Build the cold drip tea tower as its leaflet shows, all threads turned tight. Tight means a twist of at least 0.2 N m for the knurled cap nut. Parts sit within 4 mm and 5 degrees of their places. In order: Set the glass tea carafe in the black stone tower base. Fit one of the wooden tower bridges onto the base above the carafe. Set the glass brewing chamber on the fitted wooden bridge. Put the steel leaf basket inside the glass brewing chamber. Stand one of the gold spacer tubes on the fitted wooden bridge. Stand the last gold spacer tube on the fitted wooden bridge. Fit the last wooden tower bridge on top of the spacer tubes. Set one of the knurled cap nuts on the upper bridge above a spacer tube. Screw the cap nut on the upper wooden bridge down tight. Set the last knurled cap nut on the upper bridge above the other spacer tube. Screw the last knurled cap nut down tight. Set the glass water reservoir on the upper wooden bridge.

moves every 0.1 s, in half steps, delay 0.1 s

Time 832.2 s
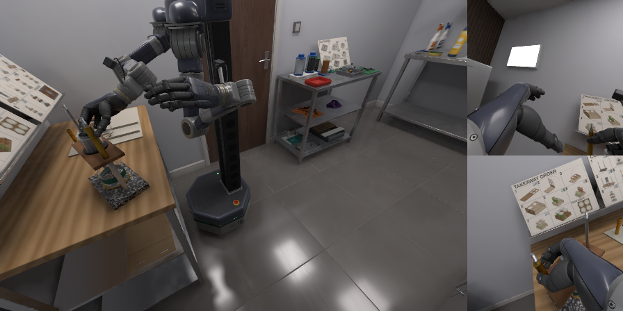C539 R389567370495558419400500507016t515530624i523561626m506560625r490543556l478542551e375546473 L450544365405526483506568573096t515512623i521394624m504394625r487393622l472396602e451596425

Rt500493500i500509500m500509500r500499502l500499501
Rt500492500i500510500m500511500r500497503l501498505
Ri500508500r500498506l500499503
Rr500499504l501498503
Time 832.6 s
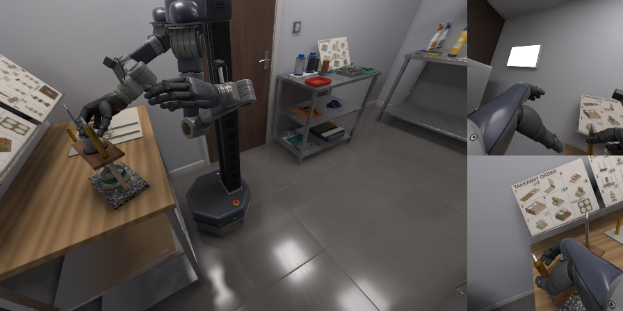C539 R389567370495558419400500507035t515522624i523571626m506571625r490540560l478540555e375546473 L450544365405526483506568573096t515512623i521394624m504394625r487393622l472396602e451596425

Rt500499500l501498503
Rr500500502
Rr500500502
Rr500500502l500500502
Rr500500502
Rr500500502
Rl500501501
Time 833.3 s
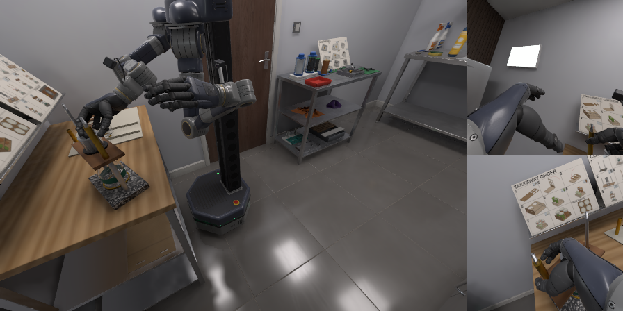C539 R389567370495558419400500507037t515521624i523573626m506572625r490540565l478538559e375546473 L450544365405526483506568573096t515512623i521394624m504394625r487393622l472396602e451596425

R499492510
R493480520498498501500e479492508
R486466531e467488515
R479452543500496500500l501500500e458490523
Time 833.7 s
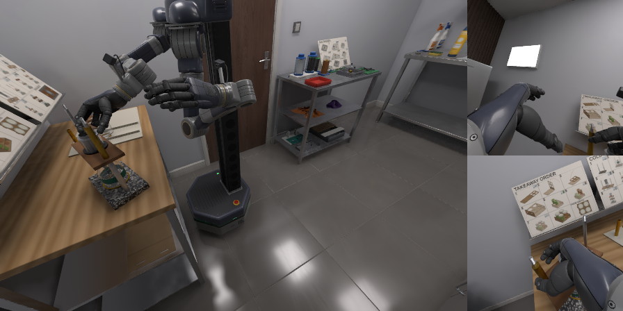C539 R387563373495557418400500506037t515521624i523573626m506572625r490540566l478539560e371544475 L450544365405526483506568573096t515512623i521394624m504394625r487393622l472396602e451596425

R468442552499496498500e447490531
R454436560497496499500e437488542
R442436562498494501500e434488550
R433444563498494501500e433490560
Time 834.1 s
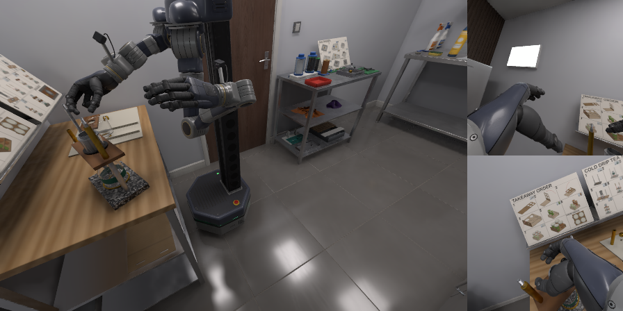C539 R378550385499556417400500502037t515521624i523573626m506572625r490540566l479539560e358542484 L450544365405526483506568573096t515512623i521394624m504394625r487393622l472396602e451596425

R424456561497494499500e433496572
R419468559497492499500e438504580
R413480558498492501500e445512588
R411492557498494501500e452518596
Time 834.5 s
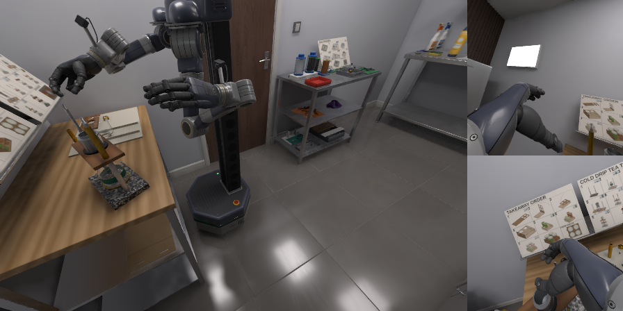C539 R360542399503555417400500496037t515521624i523573626m506572625r490540566l479539560e344542502 L450544365405526483506568573096t515512623i521394624m504394625r487393622l472396602e451596425

R410502560496494500500e462522601
R412512559496492500500e472528607
R414520560497492499500e483530605
R415528561497492499500e494530604
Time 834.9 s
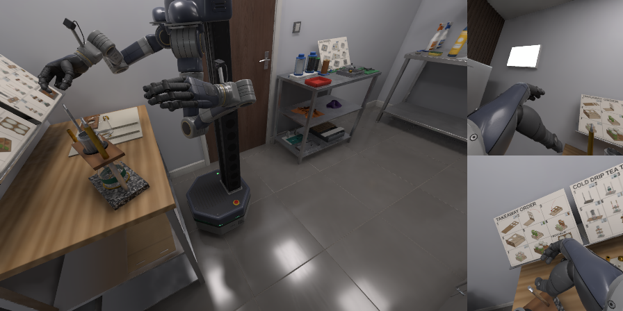C539 R340545412508553416400500491037t515521624i523573626m506572625r490540566l479539560e338548525 L450544365405526483506568573096t515512623i521394624m504394625r487393622l472396602e451596425

R417534560497492499500e503532600
R420538561497494499500e511528593
R425544563497494499500e516524590
R428548563498494501500e519518584
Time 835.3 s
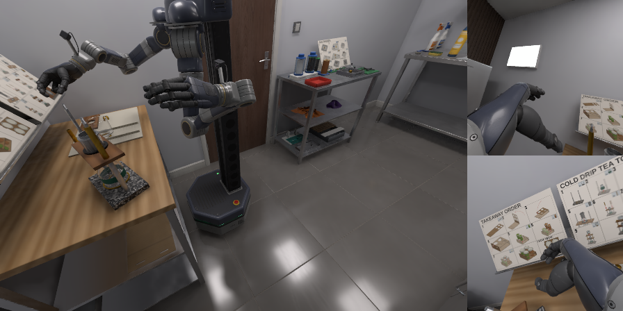C539 R323554425513551415401500485037t515521624i523573626m506572625r490540566l479539560e341554546 L450544365405526483506568573096t515512623i521394624m504394625r487393622l472396602e451596425

R431550564498494501500e522512577
R434554565497494499500e521502571
R435558564497496499500e519494563
R440558563500496500500
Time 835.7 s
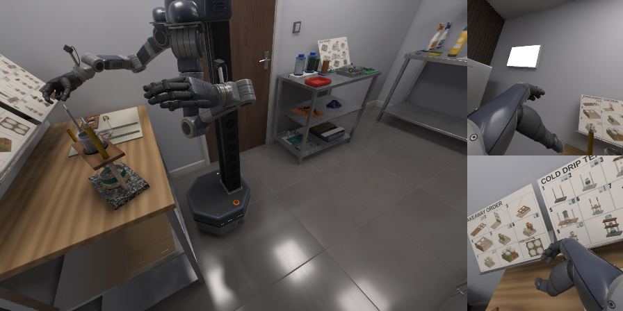C539 R308566439516550415402500481037t515521624i523573626m506572625r490540566l479539560e346555562 L450544365405526483506568573096t515512623i521394624m504394625r487393622l472396602e451596425

R444560566500496500500
R446564566
R452562561
R456556556e501476521
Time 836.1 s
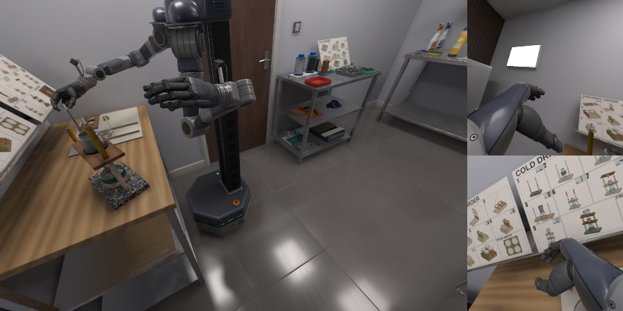C539 R296580453518549415402500479037t515521624i523573626m506572625r490540566l479539560e347548572 L450543365405526483506568573096t515512623i521394624m504394625r487393622l472396602e451596425

R459552552500502500500e523536512
R462558550e547594498
R464564549e551600484
R470556532
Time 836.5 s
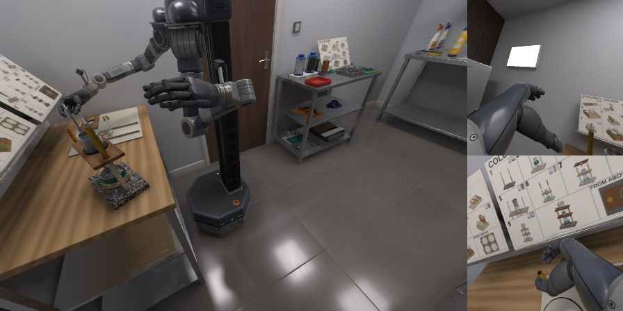C539 R287593465517549415402500480037t515521624i523573626m506572625r490540566l479539560e356563572 L450543365405526483506568573096t515512623i521394624m504394625r487393622l472396602e451596425

R477542511
R488524500
hold
hold
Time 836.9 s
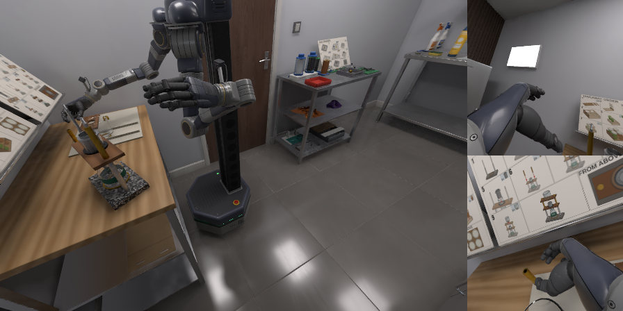C539 R284599466517549415402500480037t515521624i523573626m506572625r490540566l479539560e358568568 L450544365405526483506568573096t515512623i521394624m504394625r487393622l472396602e451596425

hold
hold
hold
R502498499
R502500496
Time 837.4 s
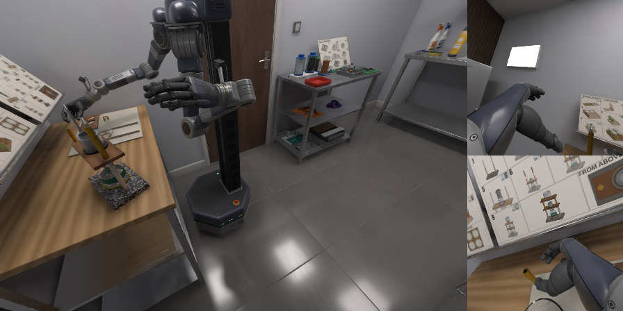C539 R284599466517549415402500480037t515521624i523573626m506572625r490540566l479539560e358568568 L450543365405526483506568573096t515512623i521394624m504394625r487393622l472396602e451596425

hold
R503498501
hold
hold
R505506488
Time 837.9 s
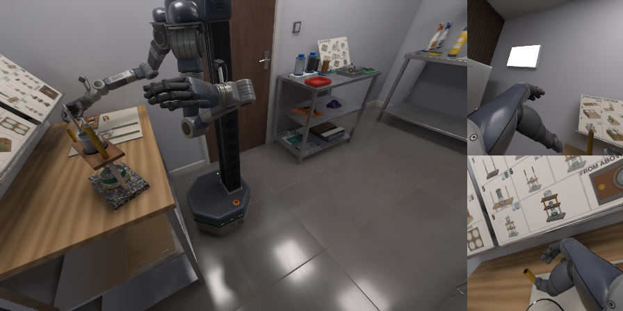C539 R284599466517549415402500480037t515521624i523573626m506572625r490540566l479539560e357568568 L450543365405526483506568573096t515512623i521394624m504394625r487393622l472396602e451596425

R508514474
R512524461
R513530451503500501500
R515526454
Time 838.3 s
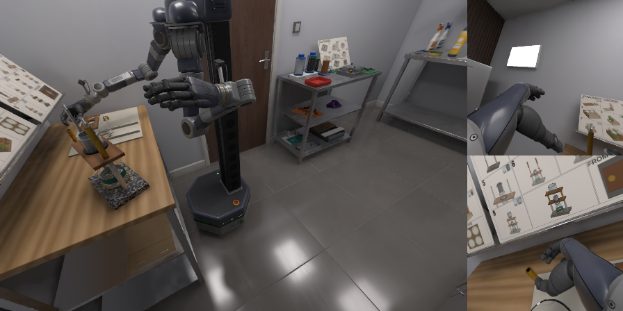C539 R285603459518550415402500480037t515521624i523573626m506572625r490540566l479539560e356570562 L450543365405526483506568573096t515512623i521394624m504394625r487393622l472396602e451596425

R510520466
R508516474e494502478
R507510480e494500482
R505504488e497500490
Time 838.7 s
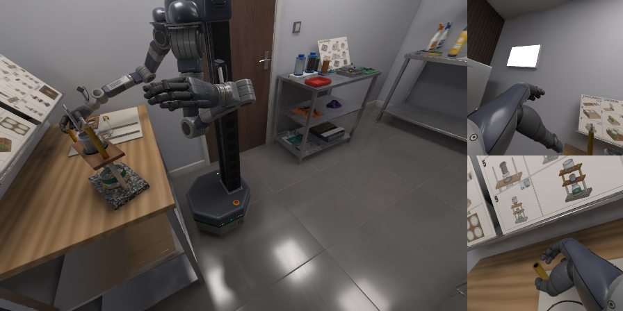C539 R287608451518551416402500480037t515521624i523573626m506572625r490540566l479539560e354571558 L450543365405526483506568573096t515512623i521394624m504394625r487393622l472396602e451596425

R503502498e500500496
Re499500498
hold
Rt500504500i500495500m500496500
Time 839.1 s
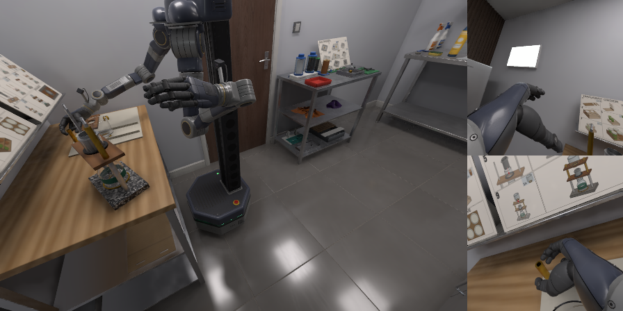C539 R287609450517551416402500480037t515521624i523573626m506572625r490540566l479539560e354571557 L450544365405526483506568573096t515512623i521394624m504394625r487393622l472396602e451596425

Rt500505500i500494500m500495500
Rt500505500i500494500m500495500
Rt500504500i500494500m500495500
Rt500504500i500494500m500495500
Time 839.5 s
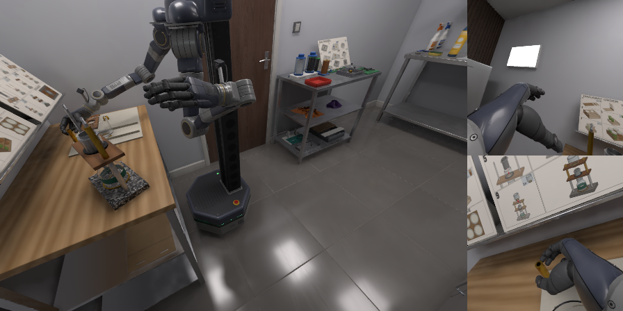C539 R287609450517551416402500480026t515526624i523566626m506567625r490540566l479539560e354571557 L450544365405526483506568573096t515512623i521394624m504394625r487393622l472396602e451596425

Rt500504500i500494500m500495500
Rt500504500i500494500m500495500
Rt500504500i500494500m500495500
Rt500499500i500498499m500495500
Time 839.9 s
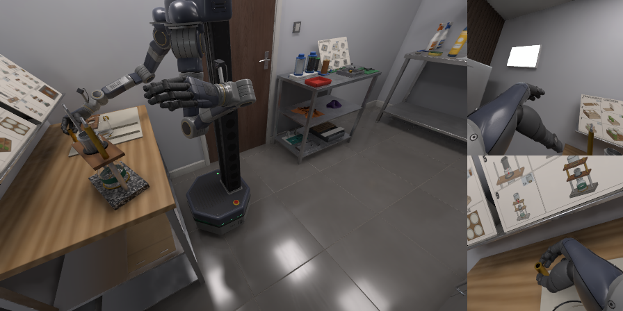C539 R287609450517551416402500480015t515530624i524560626m506561625r490540566l479539560e354571557 L450543365405526483506568573096t515512623i521394624m504394625r487393622l472396602e451596425

Rt500499500m500495500
Rm500495500
Rt501507498i500496499m500499499
Rt501513497i499494499m500498498r500501498l500500498
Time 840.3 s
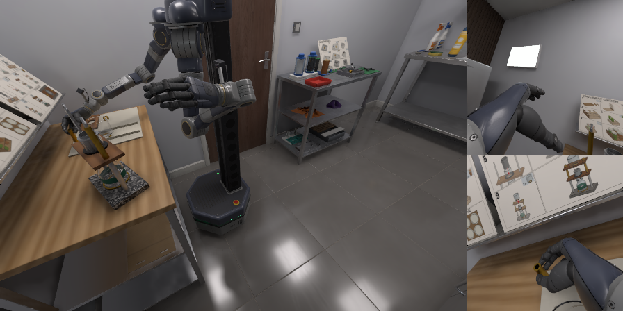C539 R287609450517551416402500480014t515528625i523558625m507556626r490540566l479539560e354571557 L450544365405526483506568573096t515512623i521394624m504394625r487393622l472396602e451596425

Rt501510498i499495499m500499498r500500497
Rt501510498i499494498m499497498r500500497l501500497
R501490502i499493498r500500497
R501482502r500500497l501501497
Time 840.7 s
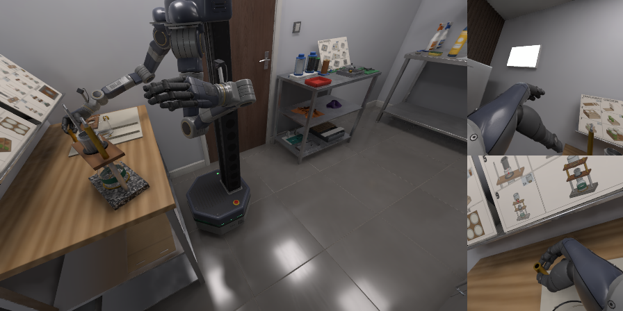C539 R287609450517551416402500480012t515531624i524558626m506557625r490540563l479539557e354570558 L450544365405526483506568573096t515512623i521394624m504394625r487393622l472396602e451596425

R500474500r500500497
R501472502r500500497l500500498
R503474501t502510497i499493497r500501497l500500498
R501478502t502511497i498492497l500500498
